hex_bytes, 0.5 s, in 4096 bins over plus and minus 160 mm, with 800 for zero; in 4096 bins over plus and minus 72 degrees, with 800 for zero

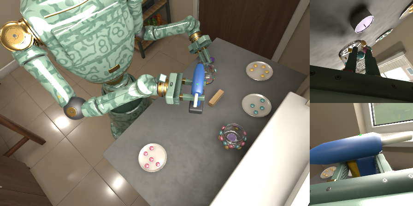R 74 589 399, 98 0 -20, -20 -1 -98, 51. L 146 779 699, 32 50 -80, 70 -70 -16, 18. Base. Camera 1625, -13 84 52, 99 16 0

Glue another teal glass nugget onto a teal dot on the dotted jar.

8008008008008008008CD7A87E4883800800800DD3800800800
